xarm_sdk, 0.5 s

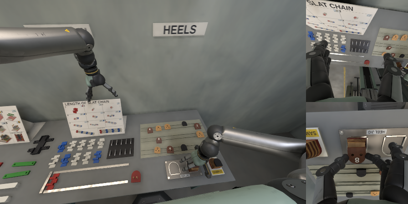R 292 -296 879, 0 0 -100, -1 100 0, 37, tips 0 -28 144, 23 78 145, 0 26 146, -23 78 145. L 640 220 1197, 0 0 -100, 0 -100 0, 126, tips 0 76 145, 23 -74 147, 0 -74 147, -23 -74 147. Base. Camera 137 -13 1593, 71 -10 -69, -14 -99 0
right.set_servo_cartesian([291.8, -296.2, 879.5, 179.8, 0.2, -179.4])
right.set_gripper_position(248)
right.move_thumb(0.0, -28.3, 144.4)
right.move_index(23.0, 78.4, 144.8)
right.move_middle(0.0, 26.2, 145.9)
right.move_ring(-23.0, 78.2, 144.8)
left.set_servo_cartesian([640.1, 220.4, 1196.8, -179.9, 0.1, 0.0])
left.set_gripper_position(850)
left.move_thumb(0.0, 75.7, 144.9)
left.move_index(23.0, -74.1, 146.5)
left.move_middle(0.0, -74.1, 146.5)
left.move_ring(-23.0, -74.0, 146.5)
base.move(0.0, 0.0, 0.0)

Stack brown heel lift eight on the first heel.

right.set_servo_cartesian([288.3, -296.6, 872.0, 179.7, -0.3, -179.3])
right.set_gripper_position(151)
right.move_thumb(0.0, -11.8, 139.5)
right.move_index(23.0, 78.1, 145.0)
right.move_middle(0.0, 2.3, 138.0)
right.move_ring(-23.0, 78.3, 144.7)
left.set_servo_cartesian([640.0, 220.4, 1196.8, -180.0, 0.1, 0.0])
base.move(0.0, 0.1, 0.0)
